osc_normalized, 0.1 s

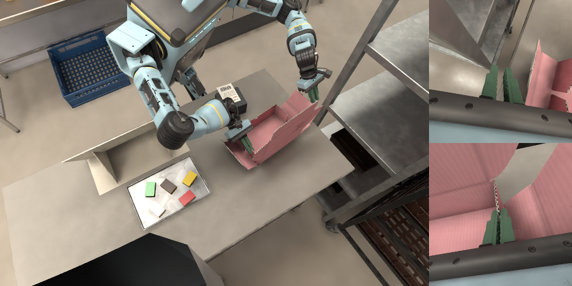R 534 -195 54, 80 -24 -55, -30 -95 -1, 3. L 642 170 98, 52 -5 -85, -27 -96 -11, 11. Base. Camera 708 -659 1010, -29 37 -88, 81 58 -2

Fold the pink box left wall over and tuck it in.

[0.000, 0.000, 0.000, 0.000, 0.000, 0.000, 0.93, 0.000, 0.000, 0.000, 0.000, 0.000, 0.000, 0.79, 0.000, 0.000, 0.000]
